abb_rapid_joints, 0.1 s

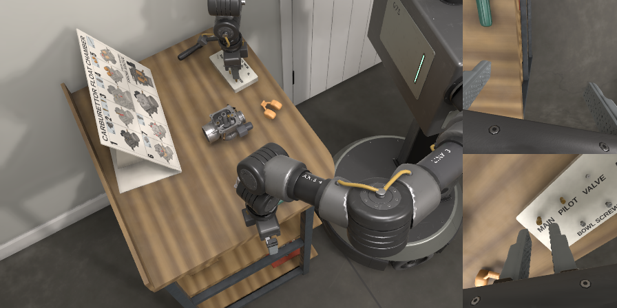R joints 102 39 -115 109 -71 3 -7, 496 -290 848, 0 0 -100, -25 -97 0, 22. L joints 108 29 -115 93 -73 15 153, 563 252 910, 0 0 -100, 0 100 0, 110. Torso joints 672. Base. Camera 623 654 1989, -3 -50 -86, -96 26 -12
T_ROB_R: MoveAbsJ [102.1,39.3,-115.1,108.8,-70.7,3.3,-7.4], vmax, fine, tool0;
T_ROB_R: g_MoveTo 22.4;
T_ROB_L: MoveAbsJ [108.0,28.9,-115.4,93.0,-72.7,14.9,152.8], vmax, fine, tool0;
T_ROB_L: g_MoveTo 110.0;
Set_torso [672.2];
Set_base [0.0,0.0,0.0];

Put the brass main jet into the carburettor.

T_ROB_R: MoveAbsJ [102.1,39.3,-115.1,108.9,-70.6,3.2,-7.2], vmax, fine, tool0;
T_ROB_R: g_MoveTo 22.8;
T_ROB_L: MoveAbsJ [108.0,28.8,-115.4,93.0,-72.7,14.9,152.9], vmax, fine, tool0;
